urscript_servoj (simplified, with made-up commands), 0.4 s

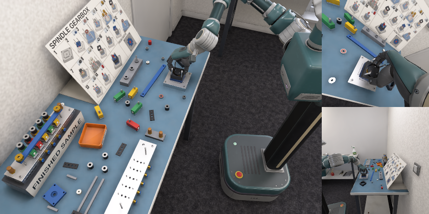R joints 118 33 -119 113 -110 76 -77, 547 -85 72, -1 0 -100, 93 -37 -2, 46, tips 14 17 124, 24 77 125, 6 78 125, -10 43 56, -22 42 51. Torso joints 600. Base. Camera 579 790 915, 3 -61 -79, -100 -6 0
servoj([2.0618, 0.5842, -2.0720, 1.9644, -1.9179, 1.3188, -1.3460])
rq_move(134)
set_thumb([0.014, 0.017, 0.124])
set_index([0.024, 0.077, 0.125])
set_middle([0.006, 0.078, 0.125])
set_ring([-0.010, 0.043, 0.056])
set_little([-0.022, 0.042, 0.051])
set_torso([0.600])
set_base([0.000, 0.000, 0.0000])

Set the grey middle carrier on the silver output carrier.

servoj([2.1155, 0.5951, -2.0327, 1.9506, -1.8461, 1.3535, -1.4052])
rq_move(132)
set_ring([-0.010, 0.042, 0.059])
set_little([-0.022, 0.041, 0.053])
